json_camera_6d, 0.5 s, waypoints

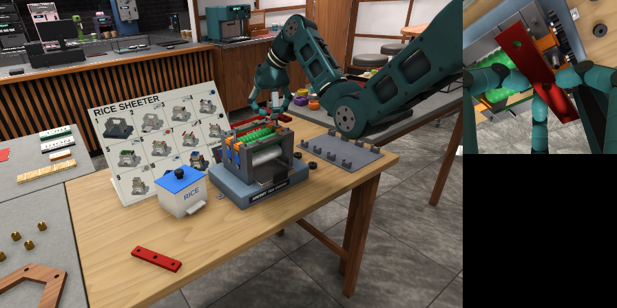R 118 -107 817, 6 88 48, 89 17 -42, 28, tips 0 -21 135, 23 13 136, -17 10 136. Base. Camera 1311, -7 -87 -48
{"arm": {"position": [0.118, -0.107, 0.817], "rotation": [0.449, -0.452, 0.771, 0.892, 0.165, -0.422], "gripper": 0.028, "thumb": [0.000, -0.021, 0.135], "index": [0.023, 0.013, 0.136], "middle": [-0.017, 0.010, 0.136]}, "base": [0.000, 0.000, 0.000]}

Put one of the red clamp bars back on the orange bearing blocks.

{"arm": {"position": [0.129, -0.109, 0.829], "rotation": [0.454, -0.452, 0.768, 0.889, 0.169, -0.426], "gripper": 0.013, "thumb": [0.000, -0.017, 0.132], "index": [0.010, 0.006, 0.129], "middle": [-0.008, 0.005, 0.129]}, "base": [0.000, 0.000, 0.000]}
